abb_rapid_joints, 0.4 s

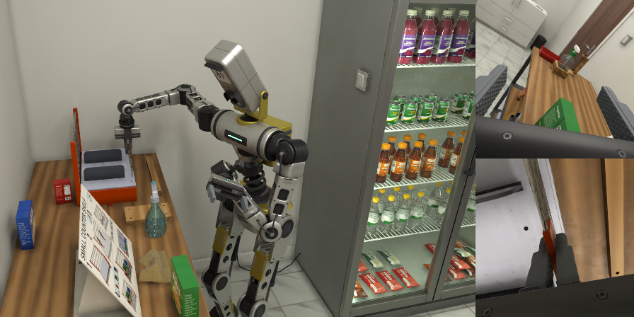R joints 82 114 -89 102 -88 83 104, 221 -584 991, 0 0 -100, -89 46 0, 6. L joints 10 0 -41 136 -89 -102 -121, 361 239 1133, 57 82 -6, 77 -50 40, 104. Torso joints 464. Base. Camera 1222 1125 1849, -64 -64 -41, -72 69 4
T_ROB_R: MoveAbsJ [82.3,114.4,-89.0,101.6,-88.0,83.4,104.4], vmax, fine, tool0;
T_ROB_R: g_MoveTo 5.6;
T_ROB_L: MoveAbsJ [10.4,0.1,-41.1,136.1,-88.6,-101.8,-120.6], vmax, fine, tool0;
T_ROB_L: g_MoveTo 103.6;
Set_torso [463.8];
Set_base [0.0,0.0,0.0];

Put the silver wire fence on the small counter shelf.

T_ROB_R: MoveAbsJ [81.5,113.1,-91.2,100.4,-88.5,80.4,104.4], vmax, fine, tool0;
T_ROB_R: g_MoveTo 0.3;
T_ROB_L: MoveAbsJ [10.4,0.1,-41.1,136.1,-88.6,-101.8,-120.7], vmax, fine, tool0;
